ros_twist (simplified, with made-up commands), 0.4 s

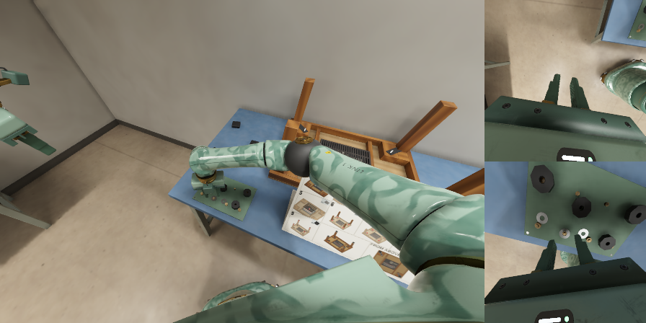R 491 13 60, -1 0 -100, -16 -99 0, 36. L 556 382 358, 21 5 -98, -67 -72 -18, 21. Base. Head -15 50. Camera 152 -20 641, 62 -17 -77, -26 -97 0

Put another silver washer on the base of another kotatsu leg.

right_twist: {linear: {x: 0.006, y: -0.001, z: -0.061}, angular: {x: 0.00, y: 0.00, z: -0.02}}
right_gripper: {position: 0.036}
left_twist: {linear: {x: 0.000, y: 0.000, z: 0.000}, angular: {x: 0.00, y: 0.00, z: 0.00}}
left_gripper: {position: 0.021}
cmd_vel: {linear: {x: 0.000, y: 0.000}, angular: {z: 0.000}}
head: {pan: 0.00, tilt: 0.00}
